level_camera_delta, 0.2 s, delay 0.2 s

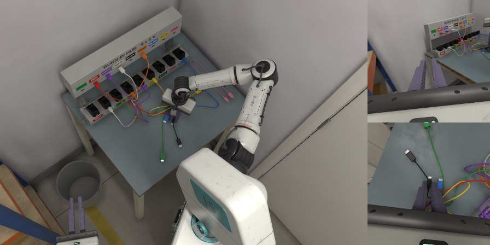R 109 1418 633, -3 100 -6, -89 0 45, 12. L -241 1288 242, -18 17 97, 98 3 18, 16. Base. Camera 2254, 10 91 40, 99 -10 0

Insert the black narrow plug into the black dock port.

R499482564501574500488 B500500500
